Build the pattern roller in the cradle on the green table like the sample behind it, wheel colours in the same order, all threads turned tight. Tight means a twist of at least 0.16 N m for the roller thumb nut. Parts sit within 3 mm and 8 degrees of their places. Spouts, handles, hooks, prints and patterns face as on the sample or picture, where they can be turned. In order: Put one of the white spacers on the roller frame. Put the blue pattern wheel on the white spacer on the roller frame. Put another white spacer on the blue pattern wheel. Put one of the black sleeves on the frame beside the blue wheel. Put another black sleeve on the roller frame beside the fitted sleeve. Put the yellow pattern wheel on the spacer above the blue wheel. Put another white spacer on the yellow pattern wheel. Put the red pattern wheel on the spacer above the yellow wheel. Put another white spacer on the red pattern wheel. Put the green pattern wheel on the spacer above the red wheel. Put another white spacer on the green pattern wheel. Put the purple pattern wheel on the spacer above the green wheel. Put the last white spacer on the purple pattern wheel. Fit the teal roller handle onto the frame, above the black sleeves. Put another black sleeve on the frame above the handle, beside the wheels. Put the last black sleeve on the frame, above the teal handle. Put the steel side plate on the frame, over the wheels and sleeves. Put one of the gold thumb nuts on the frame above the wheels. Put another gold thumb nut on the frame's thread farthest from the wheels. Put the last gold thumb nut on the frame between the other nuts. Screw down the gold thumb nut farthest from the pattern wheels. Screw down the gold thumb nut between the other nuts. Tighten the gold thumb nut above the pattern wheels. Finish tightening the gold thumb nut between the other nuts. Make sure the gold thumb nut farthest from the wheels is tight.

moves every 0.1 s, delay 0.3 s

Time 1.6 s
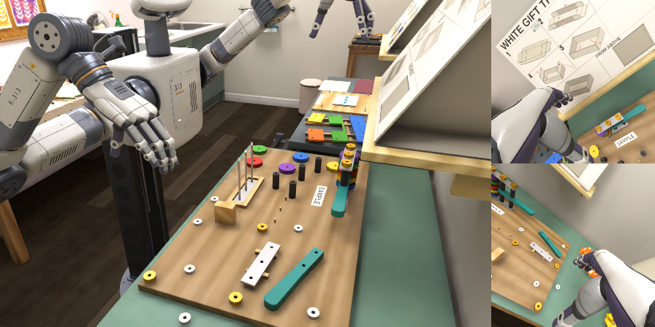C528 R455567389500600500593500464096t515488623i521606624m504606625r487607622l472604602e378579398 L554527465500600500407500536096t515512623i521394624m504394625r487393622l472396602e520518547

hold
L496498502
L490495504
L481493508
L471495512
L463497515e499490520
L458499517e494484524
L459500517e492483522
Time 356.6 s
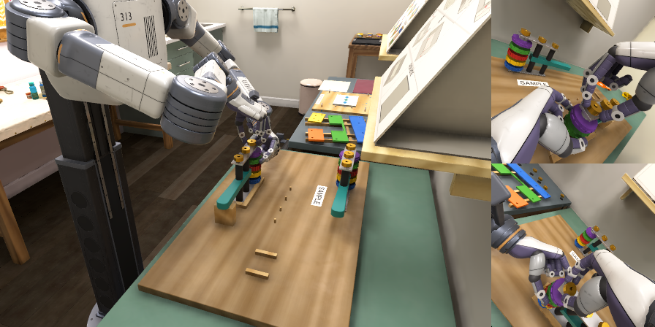C528 R505599480500600500600500497020t515525624i524558626m506563626r490540566l478539560e478548397 L506613480446534423418500558032t515486625i516423625m506455563r490457556l478458551e476565596

R500500500500537500500t501519494i499490496m499491496r500500497l501500497 Lt500486499i501514498
R500500500500544500500t502521493i498490496m499489495e503519539 Lt500487498i502513498
R499500500500541500500t502523492i497489496m499488495r500500497e511494535
R499500500499525500500t503525491i497488496m499486494r500500497l500500498e512483521 Lt500486498
Rt503526490i498487495m500485493l500500498 Lt500484498i501514498
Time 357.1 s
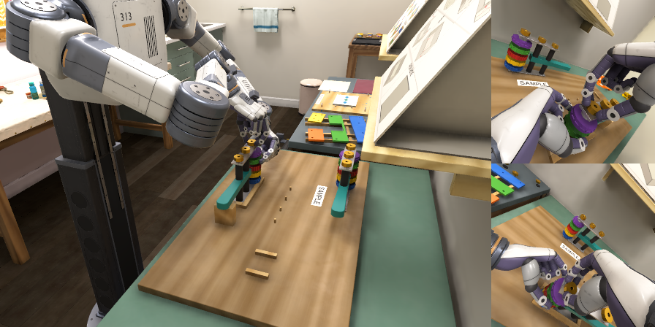C528 R505599480500600500593500463015t515529624i524557624m506561625r490540562l479539556e478553404 L506613480446534423418500558033t515487625i515423625m506455563r490457556l478458551e476565596

Rt502519494i498491497m500489495r500501497l500501498 Lt500482498i501517497
Rt502521492i498491496m500487494
Rm499488494 Lt500483498i501516497
R500500500500500500500t501510497i499495498m500494498r500500501 Lt500484498i501515497
Rt500499500i501500500m501500500r500499501l500499501 Lt500485498i501514498
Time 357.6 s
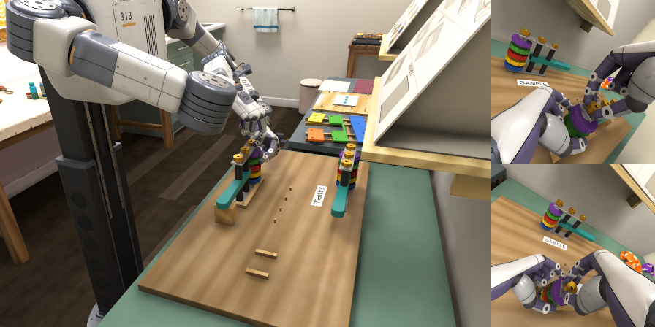C528 R505599480500600500578500437014t515530624i524556625m506561625r490540558l479540552e482550413 L506613480446534423418500558033t515487624i516424625m506455563r490457556l478458551e476565596

Rt500497500i501502500m501503500 Li501513498
Rt500496500i500504500m500505500 Lt500486498
Rt500495500i500510500m500506500r500500502l500500502
Rt500496500i500511500m500505500r500500503l500500502
Rt500499500i499509500r500499504l500501504
Rt500501501i499503501m500501500r500500502l500500503
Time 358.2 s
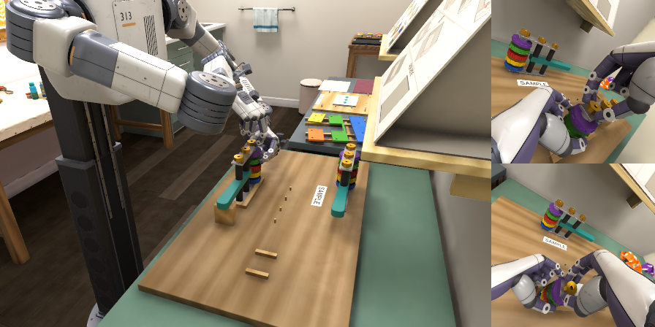C528 R505599480500600500578500437020t515527624i525559625m506565625r491540558l479539553e482550413 L506613480446534423418500558033t515487625i515423625m506455563r490457556l478458551e476565596

R500500500500487500500r500500502l500500503e498500489
R500500500500470500500r500500502e493503474
R500500499500458500500i500499500l500500502
R500500499501455500500r500500502e490491458
R500500500501466500500
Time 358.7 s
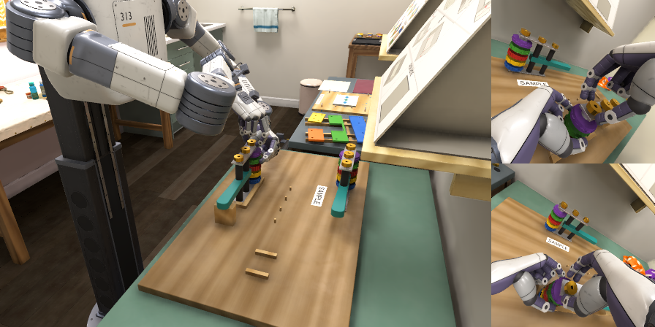C528 R505599480500600500585500447030t515524625i524570626m506569625r491539563l478539558e481550412 L506613480446534423418500558033t515486624i515423625m506455563r490457556l478458551e476565596

Rr499501502l501500501
R501500502500496500500
R501500501
L500500500
hold
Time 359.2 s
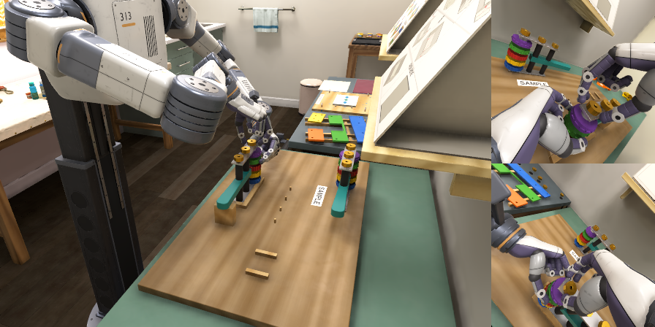C528 R505599480500600500600500496029t515525625i524569626m506569625r490539565l478539559e478548397 L506613480446535423418500558033t515487624i515423625m506455563r490457556l478458551e476565596

hold
hold
R498500500
R497500499
hold
R499500499
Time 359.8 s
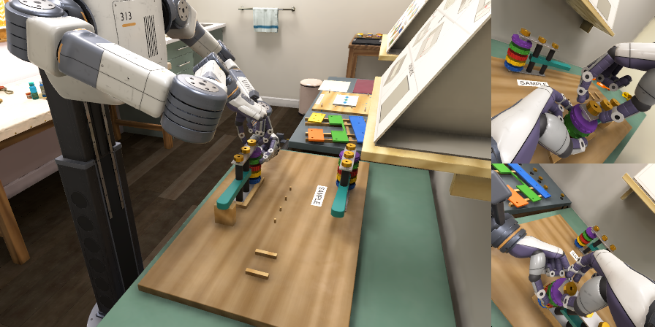C528 R505599480500600500600500497029t515525625i524569626m506569625r490540566l479539560e478548397 L506613480446534423418500558033t515487624i515423625m506455563r490457556l478458551e476565596

hold
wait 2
R500500500500496500500
R500500500500493500500
R501500500
R502500500500498500500
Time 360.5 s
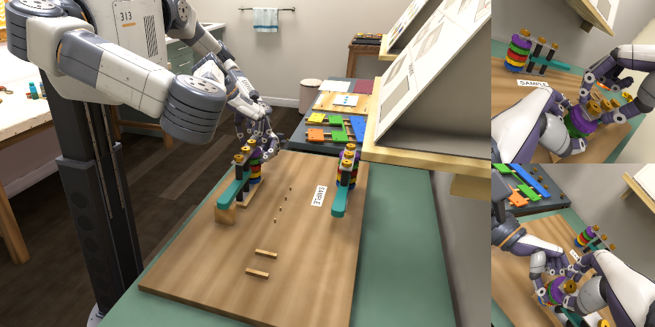C528 R504599479500600500600500496029t515525625i524569626m506569625r490540566l479539560e478548397 L506613480446534423418500558033t515487624i515423625m506455563r490457556l478458551e476565596

hold
hold
hold
Rt500506500i500494500m500495500
hold
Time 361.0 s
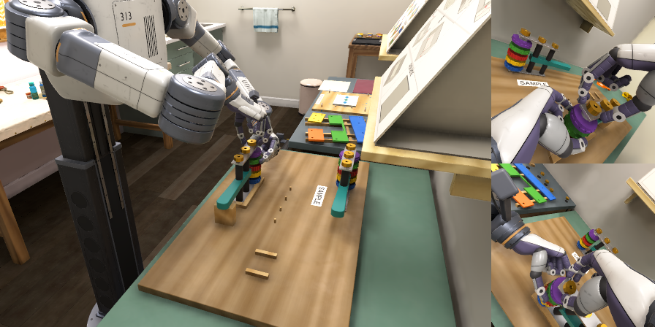C528 R505599479500600500600500503029t515525625i524569626m506569625r490540566l479539560e477547395 L506613480446534423418500558033t515487624i515423625m506455563r490457556l478458551e476565596

Rt500506500i500494500m500495500
Rt500500499i500493500m500495500
Ri500494499m500495500
Rm500499500
Rt501514497i499495498m500496498r500500499l500500499
Rt502526493i498491497m500492496r500500497l500500497
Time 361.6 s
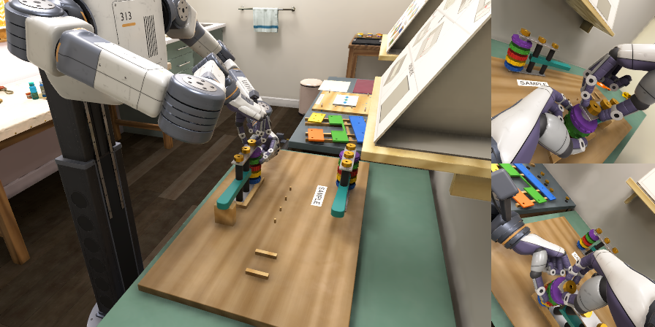C528 R504599479500600500600500503019t515528625i524562626m506564625r490540566l479539560e477547395 L506613480446534423418500558033t515487624i515423625m506455563r490457556l478458551e476565596

R499500500500503500500t503533488i497487495m499488494
R500500500500520500500i497486494m499487494r500500497
R501500500500538500500i497484494m499486493r500500497l501501498
R501500500500548500500l501501498e503525543
R500500500500547500500i497485494m500485493r500500497l501501498e511501541
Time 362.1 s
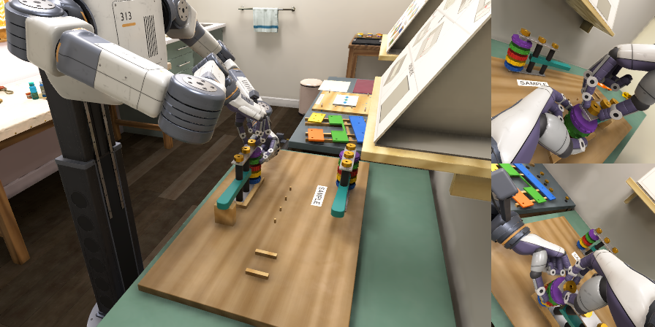C528 R504599479500600500600500503016t516530624i524560626m506562625r490540564l479540558e477547395 L506613480446534423418500558033t515486624i515423625m506455563r490457556l478458551e476565596

R499500499499532500500i497486495r500501497l500500498e513486527
hold
Rt507530488r500501497l500500498
Lt499485498
hold
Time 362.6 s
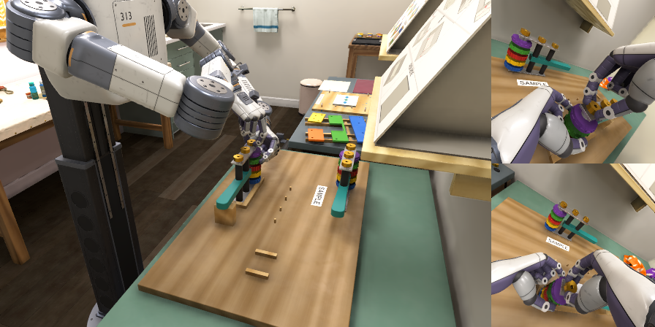C528 R505599480500600501581500441015t513531624i524559625m507563625r490540560l479541555e481551412 L506613480446534423418500558033t515486624i515423625m506455563r490457556l478458551e476565596

Rt503517494i499492497m499491496
Rt500502500i500499500m500499500r500500501l500500501
Rt499498500i500502500m500502500
Rt500496500i499504500m500504500
Rt500494499i499510499m500507499r500500502l500500501
Rt501494499i500510499r500499504l501498503
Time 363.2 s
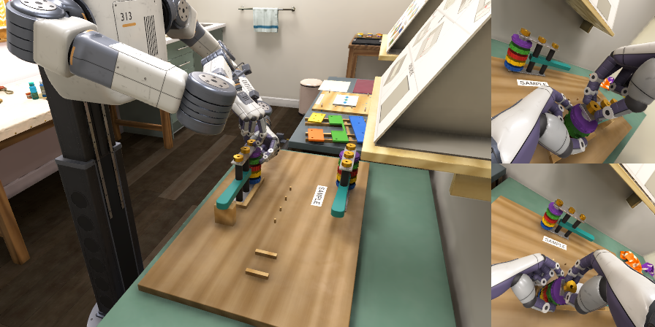C528 R505599479500600500577500437016t513530624i525559626m507564625r490541557l478541553e482551413 L506613480446534423418500558033t515486624i515423625m506455563r490457556l478458551e476565596

Rt502497500i500507500m499502500
Rt502500500i500502500r500500504l501499503
R500500500500491500500i500499500r500501504
R500500500500473500500l500500502e494501476
R501500499500457500500m500499500r500500502l500500502
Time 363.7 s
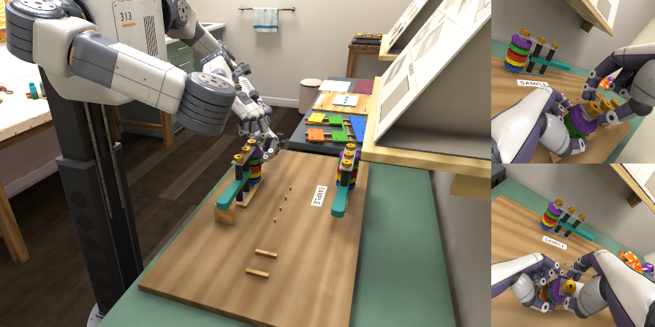C528 R504599479500600500578500437032t514523624i524570625m507571625r490540561l479539556e482551413 L506613480446534423418500558033t515486624i515423625m506455563r490457556l478458551e476565596

R500500499501450500500r500500501e488492454
R500499500501458500500l500500501
R500499501500476500500 Lt500486499
hold
hold
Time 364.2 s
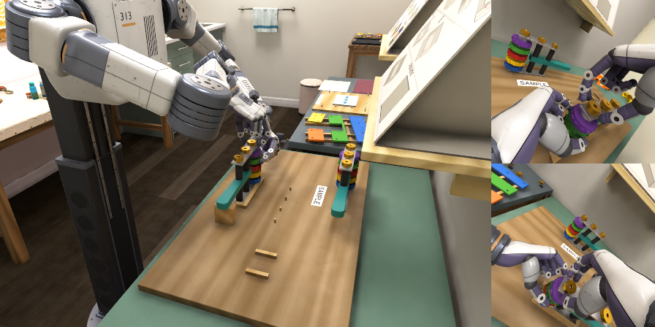C528 R505599479500600500596500473030t515524624i524569625m507569625r490540565l479539559e479548400 L506613480446534423418500558033t515486624i515423625m506455563r490457556l478458551e476565596

hold
hold
hold
hold
Rt500504500i500496500m500495500
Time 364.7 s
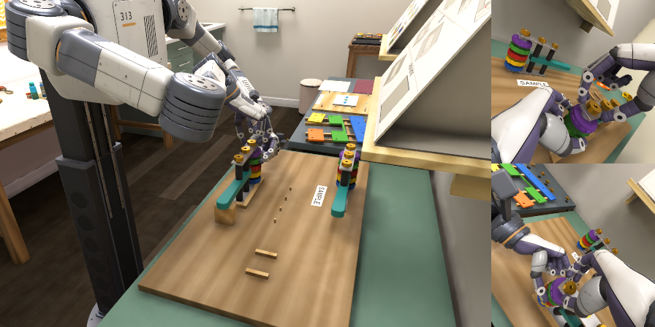C528 R505599480500600500600500503030t515524624i524569625m507569625r490541566l478539559e478547395 L506613480446534423418500558033t515486625i515423625m506455563r490457556l478458551e476565596

hold
Ri500496500m500495500
Rt500503500i500496500m500495500
Ri500496500m500499500
Rt500498500i500496500
Ri500496500m500501499
